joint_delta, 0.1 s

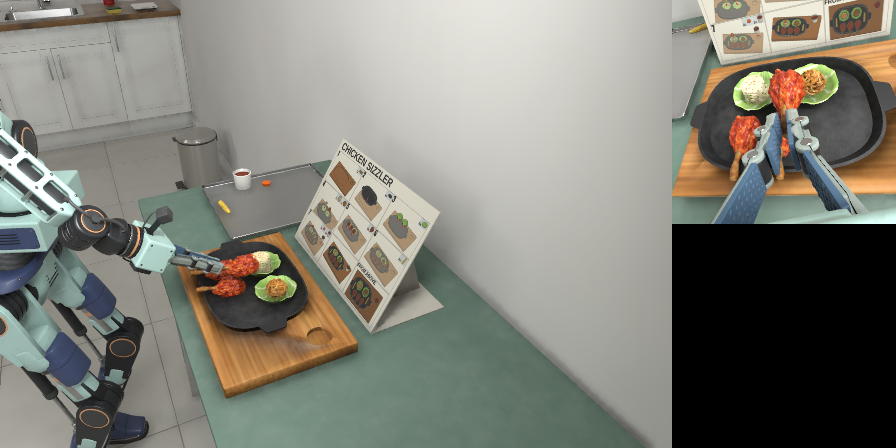R joints 85 45 43 117 -130 -30 -130, 492 -218 127, 68 40 -62, 51 -86 1, 8. Torso joints 403. Base. Camera 697 -1158 807, 6 85 -53, 100 -7 -1

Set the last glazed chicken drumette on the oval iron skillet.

R508538469455471480500498 B500500500
